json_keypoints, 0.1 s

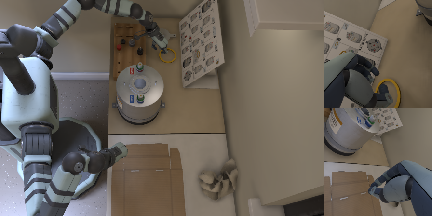R 360 -264 1048, 0 0 -100, 83 56 0, 0, tips 13 37 104, 14 46 105, 5 37 57, -8 35 50. L 616 301 860, 0 -1 -100, -78 63 0, 13, tips 14 -21 90, 14 -56 92, 5 -36 62, -8 -34 55. Base. Camera 372 -599 2264, 14 38 -91, 99 -14 9
{"right": {"points": [360.0, -263.8, 1167.7, 352.0, -269.6, 1047.6, 368.5, -258.3, 1047.7], "thumb": [12.7, 36.8, 103.9], "index": [13.6, 46.3, 104.7], "middle": [5.4, 37.2, 57.0], "ring": [-8.3, 35.2, 50.1]}, "left": {"points": [616.7, 302.0, 980.1, 603.7, 311.5, 860.0, 629.1, 291.0, 860.1], "thumb": [13.9, -20.9, 90.4], "index": [14.3, -55.9, 91.6], "middle": [5.0, -36.2, 62.0], "ring": [-8.4, -34.3, 55.2]}, "base": [0.0, 0.0, 0.000]}

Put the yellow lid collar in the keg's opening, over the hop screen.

{"right": {"points": [359.9, -263.8, 1167.7, 351.7, -269.7, 1047.7, 368.5, -258.2, 1047.7], "thumb": [12.6, 39.2, 103.0], "index": [13.8, 43.7, 103.8], "middle": [5.4, 37.2, 57.1], "ring": [-8.2, 35.3, 49.6]}, "left": {"points": [632.4, 333.0, 942.2, 618.8, 342.5, 822.2, 645.2, 322.0, 822.2], "thumb": [13.9, -19.9, 90.4], "index": [14.0, -55.5, 91.5], "middle": [5.0, -36.3, 61.5], "ring": [-8.3, -34.3, 55.3]}, "base": [-0.1, -0.2, 0.000]}
